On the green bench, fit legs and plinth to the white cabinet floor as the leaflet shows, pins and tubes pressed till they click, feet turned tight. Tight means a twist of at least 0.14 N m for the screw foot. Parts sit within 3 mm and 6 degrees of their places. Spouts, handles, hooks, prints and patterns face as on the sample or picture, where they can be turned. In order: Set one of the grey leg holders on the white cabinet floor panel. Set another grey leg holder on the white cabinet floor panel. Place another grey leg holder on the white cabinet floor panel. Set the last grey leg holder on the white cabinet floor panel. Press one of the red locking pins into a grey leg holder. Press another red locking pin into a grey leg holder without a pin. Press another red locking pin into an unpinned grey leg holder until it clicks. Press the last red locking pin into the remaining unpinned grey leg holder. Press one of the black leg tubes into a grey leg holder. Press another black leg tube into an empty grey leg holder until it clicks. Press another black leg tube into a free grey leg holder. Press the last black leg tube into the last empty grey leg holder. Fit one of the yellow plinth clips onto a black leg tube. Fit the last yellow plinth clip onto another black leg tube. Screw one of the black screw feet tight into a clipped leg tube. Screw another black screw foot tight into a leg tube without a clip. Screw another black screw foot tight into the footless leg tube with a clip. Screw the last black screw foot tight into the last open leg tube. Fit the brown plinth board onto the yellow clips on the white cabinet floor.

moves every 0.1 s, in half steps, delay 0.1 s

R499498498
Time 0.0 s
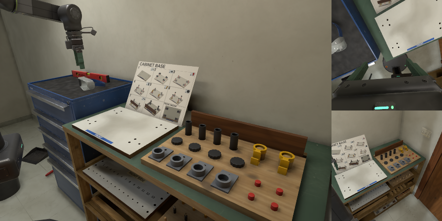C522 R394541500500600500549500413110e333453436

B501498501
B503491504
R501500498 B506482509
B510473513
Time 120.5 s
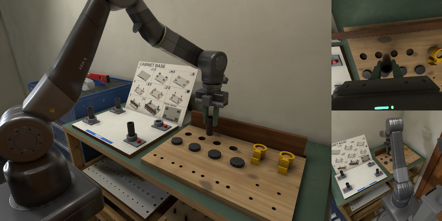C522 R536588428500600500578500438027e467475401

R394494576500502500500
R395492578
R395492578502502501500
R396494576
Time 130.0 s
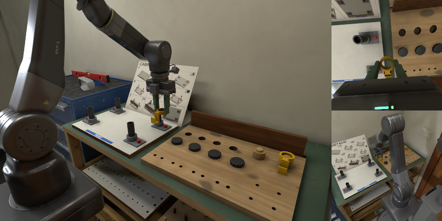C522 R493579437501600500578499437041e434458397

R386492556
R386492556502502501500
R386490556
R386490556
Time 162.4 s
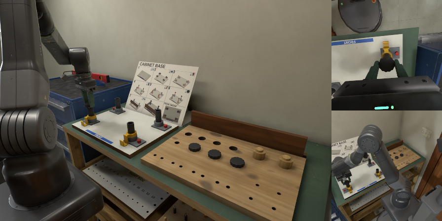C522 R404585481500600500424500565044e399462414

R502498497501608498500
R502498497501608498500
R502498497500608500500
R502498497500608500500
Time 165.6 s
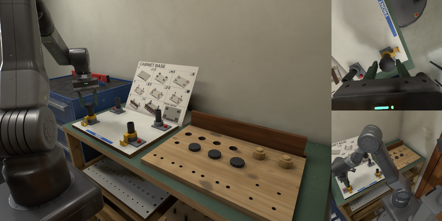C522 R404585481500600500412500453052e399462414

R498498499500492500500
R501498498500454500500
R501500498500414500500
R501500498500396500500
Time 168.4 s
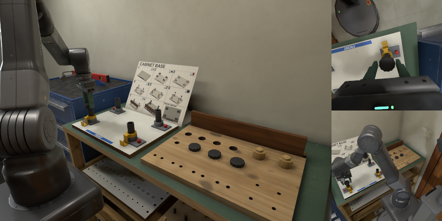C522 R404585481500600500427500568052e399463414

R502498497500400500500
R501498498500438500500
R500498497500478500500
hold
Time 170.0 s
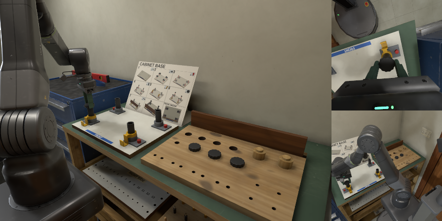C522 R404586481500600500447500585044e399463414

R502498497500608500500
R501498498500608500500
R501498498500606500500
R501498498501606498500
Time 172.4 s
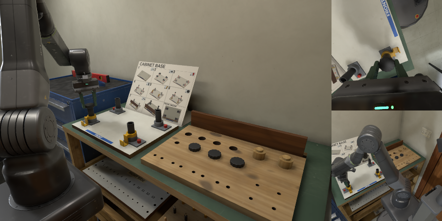C522 R404586481500600500412500452044e399463414

hold
R502498497500500500509
hold
hold
hold
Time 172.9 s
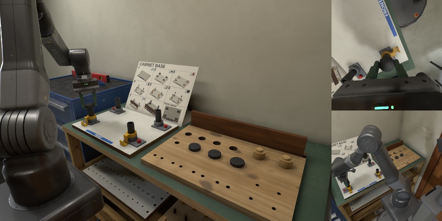C522 R404586481500600500412500453044e399463414

R498498499500492500500
R498498499500454500500
R501500498500414500500
R502500497500396500500
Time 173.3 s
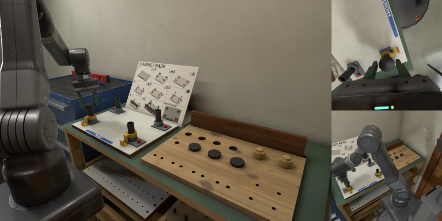C522 R404586481500600500420500440053e399463414

R501498498500392500500
R500498497500392500500
R500498497500394500500
R501498498500394500500
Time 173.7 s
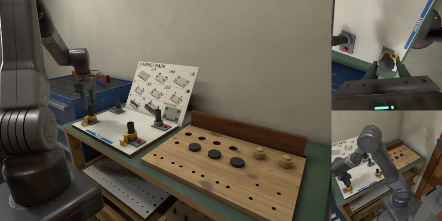C522 R404586481500600500478500403053e399463414

R501498498500392500500
R501500498500392500500
R501500498500394500500
R502498497500394500500
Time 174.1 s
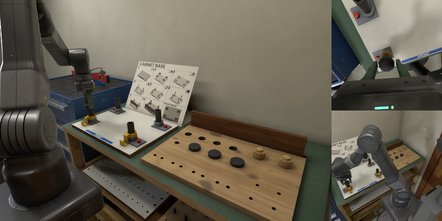C522 R404586481500600500556500417053e399463414

R502498497500392500500
R501498498500392500500
R500498497500394500500
R500498497500394500500
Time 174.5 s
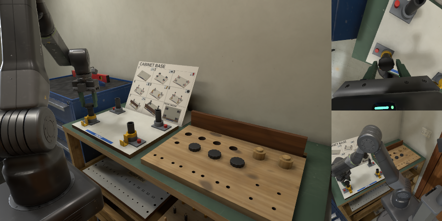C522 R404586481500600500600500494053e399463414

R501500498500392500500
R501500498500392500500
R501498498500392500500
R501498498500392500500
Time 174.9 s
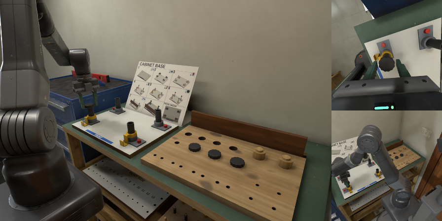C522 R404586481500600500579500561053e399463414

R501498498500394500500
R501498496500394500500
R501498496500392500500
R501500498500392500500
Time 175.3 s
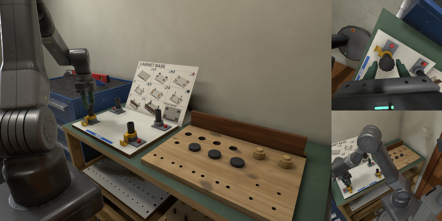C522 R404586481500600500500500600053e399463414

R501500498500394500500
R501498498502394501500
R501498498502392501500
R501498498500392500500
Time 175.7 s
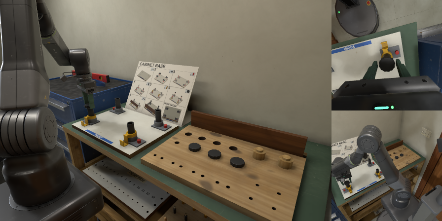C522 R404586481500600500427500568053e399463414

R500500497500400500500
R500500497500438500500
R502498497
hold
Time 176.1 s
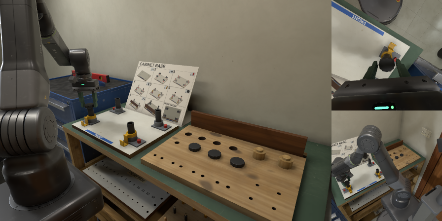C522 R404586481500600500400500508053e399463415

R501498498502500501488
hold
hold
hold
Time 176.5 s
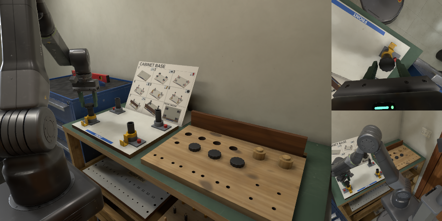C522 R404586481500600500400500506053e399463414

hold
hold
R501498496500508500500
R501498496500546500500
R501500498500588500500
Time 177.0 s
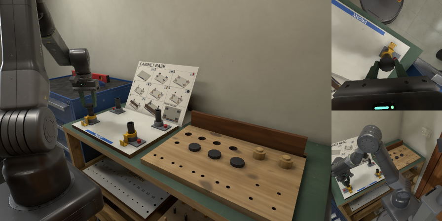C522 R404586481500600500400500509044e399463414

R501500498500606500500
R501500498500608500500
R501500498498610499500
R502500497498610499500
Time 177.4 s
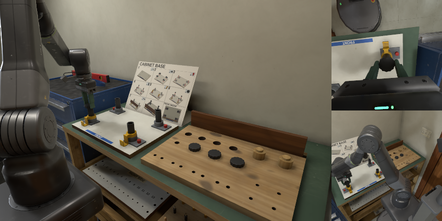C522 R404586481500600500432500573044e399463414

R502500497500608500500
R502500497500610500500
R502500497500610500500
R502500497498608499500
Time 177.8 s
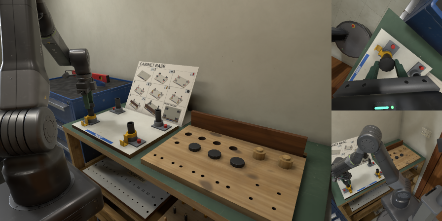C522 R404586481500600500509500600044e399463414

R502500497498608499500
R502500497500610500500
R501500496500610500500
R501500496500610500500
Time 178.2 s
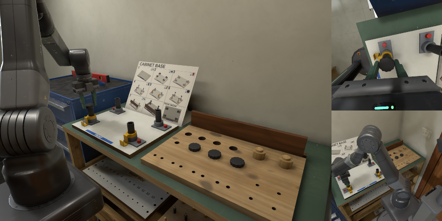C522 R404586481500600500572500569044e399463414

R502500497500610500500
R502500497499608502500
R502500497499608502500
R501500496498610499500
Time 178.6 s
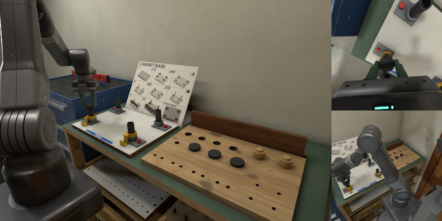C522 R404586481500600500598500482044e399463415

R500500497498610499500
R501500498500610500500
R502500497500610500500
R502500497500608500500
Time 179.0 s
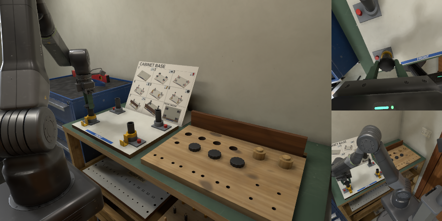C522 R404586481500600500553500415044e399463415

R502500497500608500500
R500500497500610500500
R500500497500610500500
R501500498500602500500
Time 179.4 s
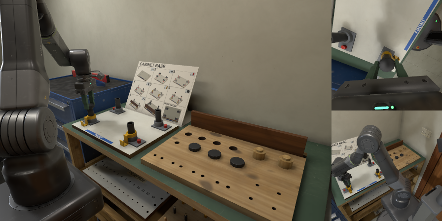C522 R404587481500600500484500401044e399463415

R501498498500564500500
R501498498500526500500
hold
hold
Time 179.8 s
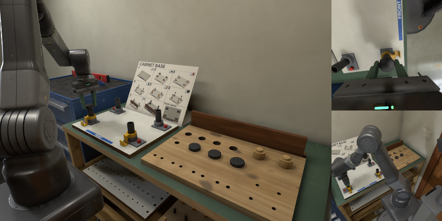C522 R404587481500600500431500427044e399463415

R501498498500500500509
hold
hold
hold
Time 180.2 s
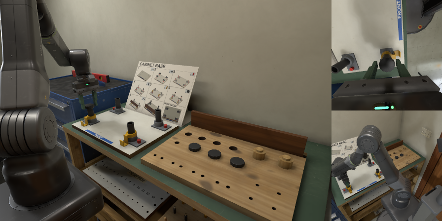C522 R404587481500600500431500427053e399463415

R501496498
R502478497
R511462491500498500506
R545462471500482500500
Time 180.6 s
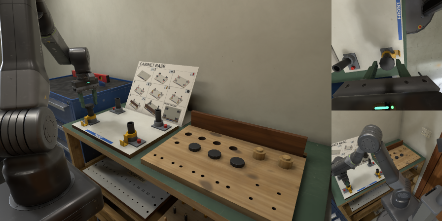C522 R404584481500600500431500427059e399462414

R581474452500468500500
R602488440500460500500
R607500436501456498500
R608506435501456498500
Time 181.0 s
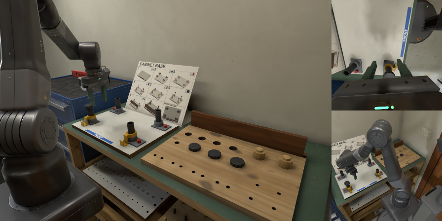C522 R422579470500600500451500413059e406458405

R609506433498456499500
R610506436498456499500
R610508436500456500500
R610508436500456500500
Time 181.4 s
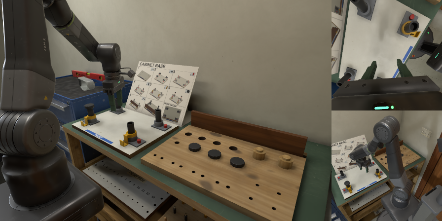C522 R443580458500600500479500402059e415456399

R610508436500456497500
R610508436500456497500
R610508436500456497500
R610508436500456497500
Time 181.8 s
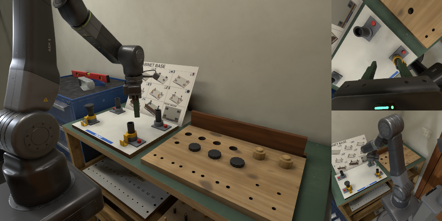C522 R470582443499600500516501401059e425456397

R608508435498456499500
R610506436498456499500
R610508436498456499500
R610508436500456497500
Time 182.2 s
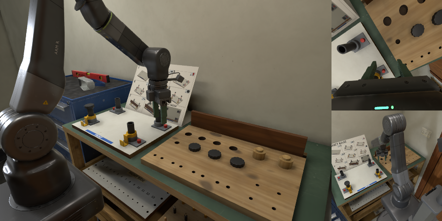C522 R491584430499600500544501410059e437459395

R610510436500456497500
R602524440498458499500
R590538446498462499500
R559544466498476499500
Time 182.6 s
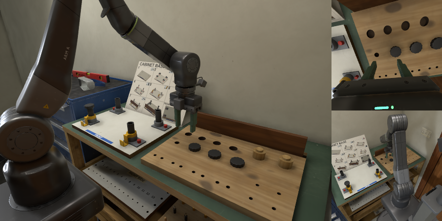C522 R517588415499600500573501432059e452464394

R529540484501490498500
R508524496501496498500
hold
R497500500
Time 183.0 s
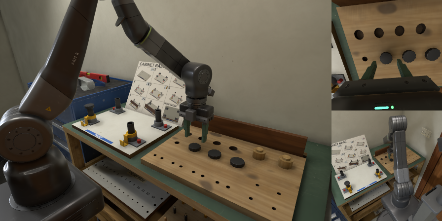C522 R523595412499600500579501438059e461469395

hold
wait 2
R497498500
R494498501
hold
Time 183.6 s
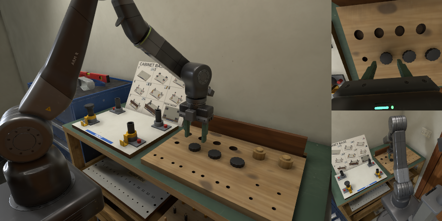C522 R523595412500600500579500438059e461469395

hold
hold
R498520499
R498540499
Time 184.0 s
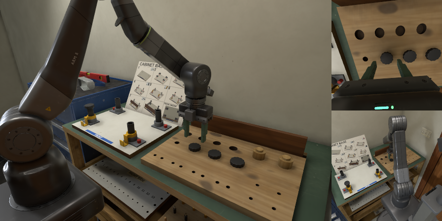C522 R523596412500600500579500438059e461469395

R498546499
R497538500500500500460
R497522500500500500460
R498506499498500499460
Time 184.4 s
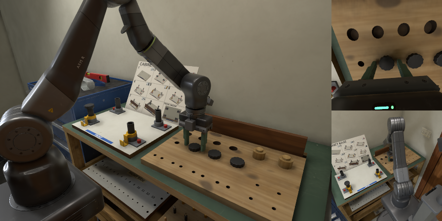C522 R522605412499600500579501438059e466474398

R498498499500500497460
R497498500501500498490
R497498500500500500490
R498494499500500500490
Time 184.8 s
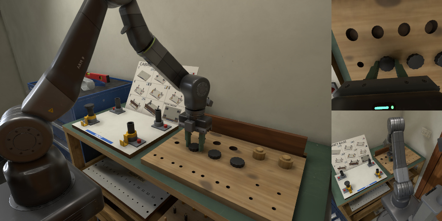C522 R522606412500600500579500438043e466474398

R498476499
R496454502500498500500
R484426516500484500500
R466412534500466500500
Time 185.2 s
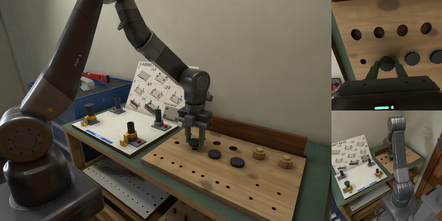C522 R522599413500600500580500440043e464471397

R442428560500440500500
R423456580500418500500
R415478591499410502500
R412488592499406502500
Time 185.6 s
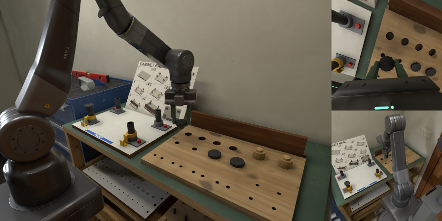C522 R511586425501600500597499478043e449464397

R414492593502406501500
R412492592502406501500
R411492594502406501500
R412492595502406501500
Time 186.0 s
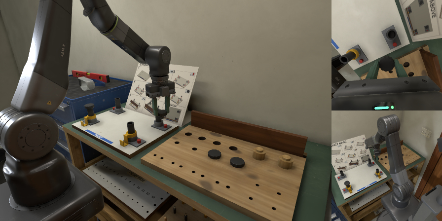C522 R490583448500600499583500555043e438462403

R414492593502404501500
R414490593502404501500
R412490592502406501500
R414492593502406501500
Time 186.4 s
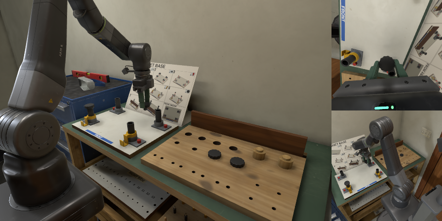C522 R471582469500600500525500597043e429463411

R414492593500406500500
R414492593500406500500
R414492593502406501500
R415492591502406501500
